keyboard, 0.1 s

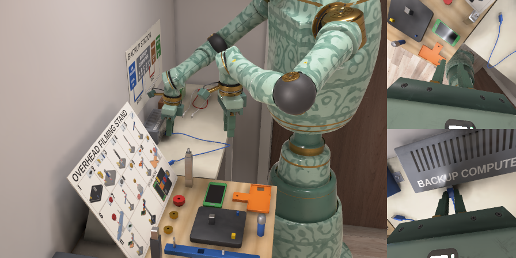R -101 816 1517, -10 99 1, 20 1 98, 14. L 96 639 1191, 0 100 0, -19 0 98, 28. Base. Camera 846, -1 47 88, 100 1 0

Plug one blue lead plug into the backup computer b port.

R> a3 w1 x9
